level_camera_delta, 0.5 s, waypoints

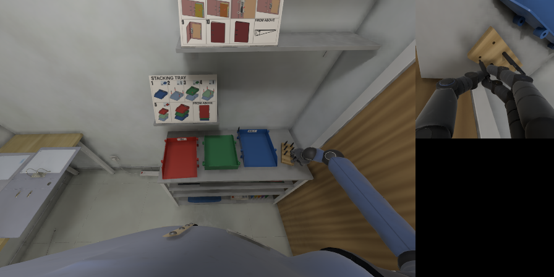R 654 892 539, 28 86 43, -38 -31 87, 0, tips 0 -12 176, 15 13 178, -15 4 175. Base. Camera 980, 0 78 63, 100 1 0

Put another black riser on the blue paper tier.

R501480501499500500500t500509496i500488495m500499499 B500500500
